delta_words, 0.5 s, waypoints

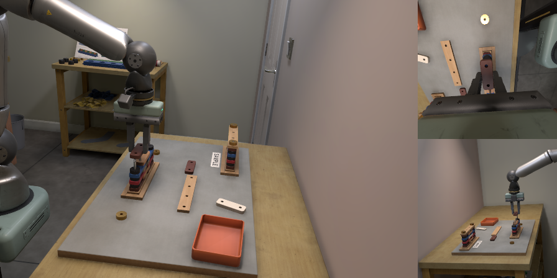R -148 362 794, 0 100 0, -100 0 8, 25. Base. Camera 501, 3 38 93, 100 -8 0

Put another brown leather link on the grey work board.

R right 69 down 42 near 4 tipaway 0 close 3 B500500500
